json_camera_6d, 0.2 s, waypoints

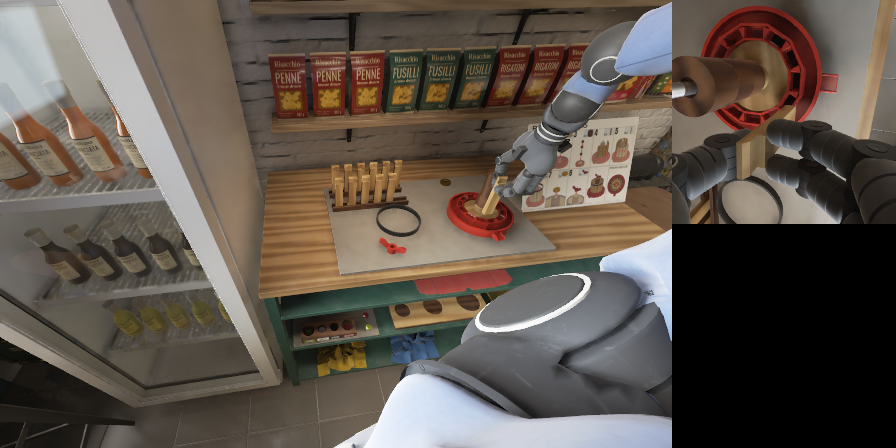R 465 -96 749, -3 55 84, 14 83 -54, 7, tips 0 -33 178, 15 -4 167, -15 -3 168. Base. Camera 639, 0 -73 -68
{"arm": {"position": [0.465, -0.096, 0.749], "rotation": [0.990, -0.102, 0.098, 0.139, 0.832, -0.537], "gripper": 0.007, "thumb": [0.000, -0.033, 0.178], "index": [0.015, -0.004, 0.167], "middle": [-0.015, -0.003, 0.168]}, "base": [0.000, 0.000, 0.000]}

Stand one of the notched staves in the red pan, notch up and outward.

{"arm": {"position": [0.499, -0.079, 0.751], "rotation": [0.990, -0.104, 0.096, 0.139, 0.829, -0.542], "gripper": 0.000, "thumb": [0.000, -0.025, 0.176], "index": [0.015, -0.009, 0.164], "middle": [-0.015, -0.010, 0.164]}, "base": [0.000, 0.000, 0.000]}
